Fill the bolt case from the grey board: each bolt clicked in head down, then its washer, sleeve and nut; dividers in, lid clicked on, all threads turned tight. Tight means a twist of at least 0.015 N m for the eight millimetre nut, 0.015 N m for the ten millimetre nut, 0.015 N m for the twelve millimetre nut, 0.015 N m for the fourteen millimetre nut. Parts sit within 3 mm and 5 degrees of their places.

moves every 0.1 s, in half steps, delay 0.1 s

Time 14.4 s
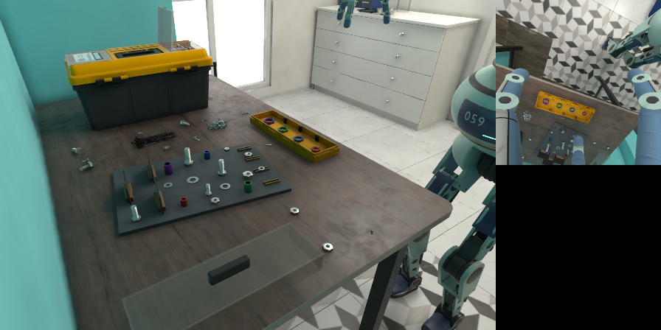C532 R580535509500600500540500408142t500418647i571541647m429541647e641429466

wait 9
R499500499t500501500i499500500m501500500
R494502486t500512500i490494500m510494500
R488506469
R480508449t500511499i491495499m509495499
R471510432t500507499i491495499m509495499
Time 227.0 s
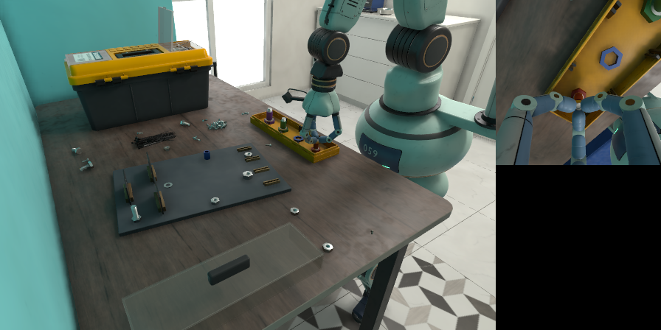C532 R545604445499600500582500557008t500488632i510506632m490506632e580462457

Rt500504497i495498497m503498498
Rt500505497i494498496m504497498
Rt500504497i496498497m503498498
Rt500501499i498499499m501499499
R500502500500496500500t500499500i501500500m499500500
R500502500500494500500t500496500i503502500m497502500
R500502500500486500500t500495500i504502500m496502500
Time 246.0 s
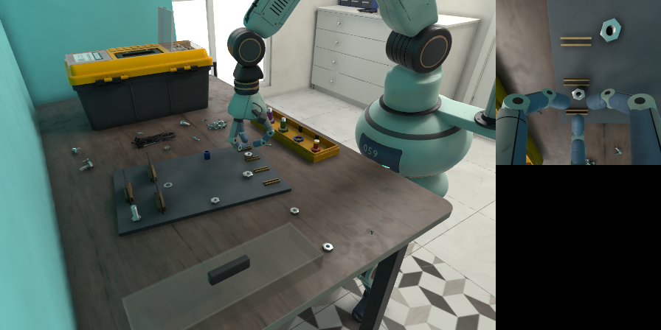C532 R498602438500600500401500515026t500479633i518511632m482510633e556477453

R501526499
R501522499
R500518500
hold
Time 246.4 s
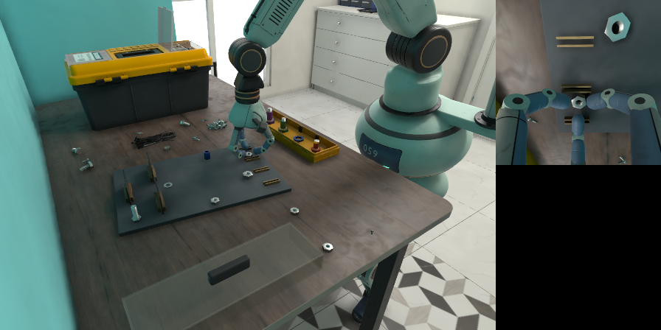C532 R498608437500600501401500516026t500479633i518511632m482510633e553479452

R500504500
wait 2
Rt500505500i496498500m505498500
hold
Rt500505500i496498500m505497500
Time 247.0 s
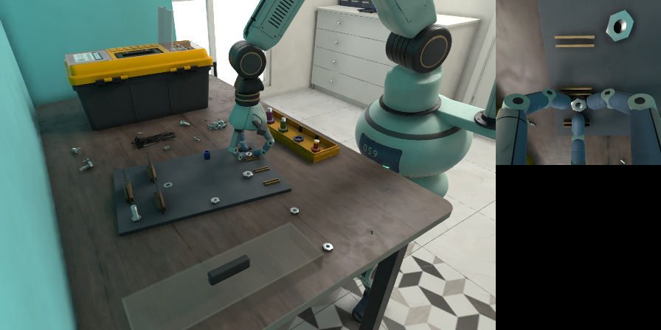C532 R498609437500600501401500515022t500482633i517510632m484509633e553480451

Rt500504500i496497500m505497500
Rt500499500i501500500m505497500
Rt500500499i499499499m501499499
Rt500502498i496498497m504498496
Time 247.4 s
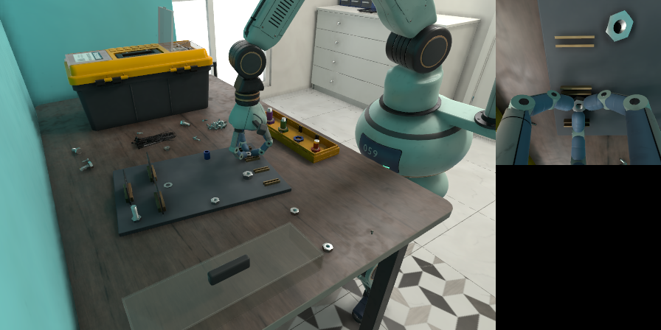C532 R498608437500600501401500515016t500484633i515509633m488507634e553480451

Rt500504498i495497497
Rt500503499i496498498m502499498
Rt500502499
Rm502498499
